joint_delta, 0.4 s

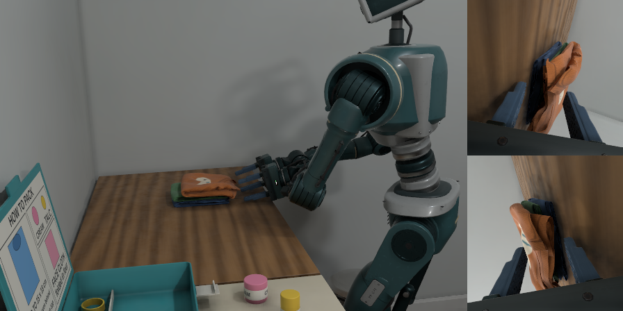R joints 22 31 -49 89 29 -9 -81, 553 -67 43, 75 61 -28, -22 -16 -96, 50. L joints 27 -2 -72 76 -48 -94 4, 494 12 42, 86 43 -28, 25 12 96, 50. Torso joints 427. Base. Camera -339 1463 579, 50 -83 -24, -86 -51 -3

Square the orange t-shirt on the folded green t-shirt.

R518477492468495509497500 L506514510504508514498500
